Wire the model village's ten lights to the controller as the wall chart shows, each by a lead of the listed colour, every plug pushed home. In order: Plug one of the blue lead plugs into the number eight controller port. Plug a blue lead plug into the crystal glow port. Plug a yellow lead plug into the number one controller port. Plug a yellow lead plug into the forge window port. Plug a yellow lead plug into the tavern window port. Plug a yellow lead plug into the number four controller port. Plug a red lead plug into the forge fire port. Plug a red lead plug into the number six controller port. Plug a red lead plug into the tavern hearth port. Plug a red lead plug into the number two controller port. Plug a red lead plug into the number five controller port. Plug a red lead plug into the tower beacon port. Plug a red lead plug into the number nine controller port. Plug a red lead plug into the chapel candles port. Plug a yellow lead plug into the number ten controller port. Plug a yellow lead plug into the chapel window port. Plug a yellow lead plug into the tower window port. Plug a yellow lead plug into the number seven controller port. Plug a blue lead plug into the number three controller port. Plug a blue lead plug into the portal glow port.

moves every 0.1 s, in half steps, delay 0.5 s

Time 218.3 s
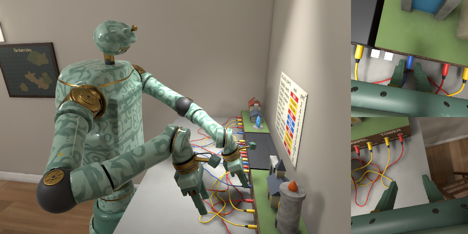C521 R515622384534594493480500402064e434579352 L563647442542590492480500402021e507589510

L474470619502500507507e503486617
L473468623
L473468621503498505507
L474470619502498507500
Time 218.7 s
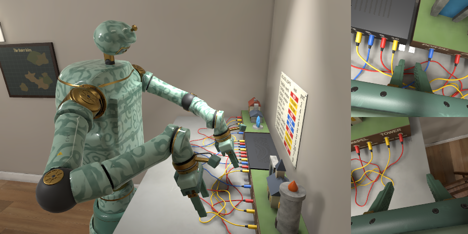C521 R515622384534594493480500402070e434579352 L557636462541591491480499402032e514590533

L474470619502500507507
L474470617503500505500
L474472609503500505504
L480476590
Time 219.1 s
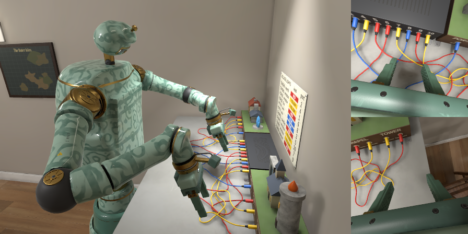C521 R515622384534594493480500402070e434579352 L552629487538592491479499402060e515589559

L484484566
L492492535
L497496512
L499498502
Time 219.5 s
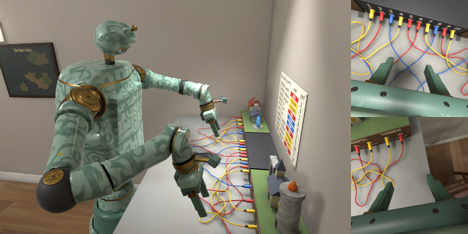C521 R515622384534594493480500402070e434579352 L546623512535593492480499402070e508583583

hold
hold
hold
hold
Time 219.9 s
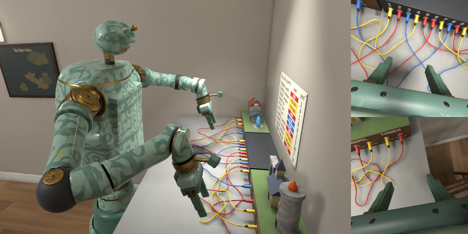C521 R515622384534594493480500402070e434579352 L544620523534594492479499402070e500578595

hold
hold
hold
hold
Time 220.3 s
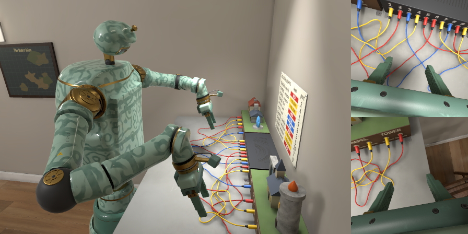C521 R515622384534594493480500402070e434579352 L544620524534594493480500402070e500578595

hold
hold
hold
hold
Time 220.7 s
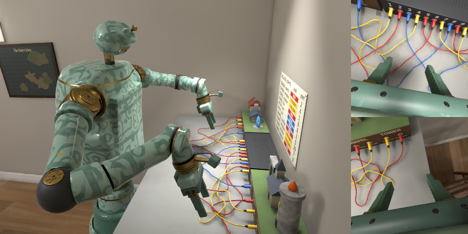C521 R515622384534594493480500402070e434579352 L544620524534594493480500402070e501578595

done
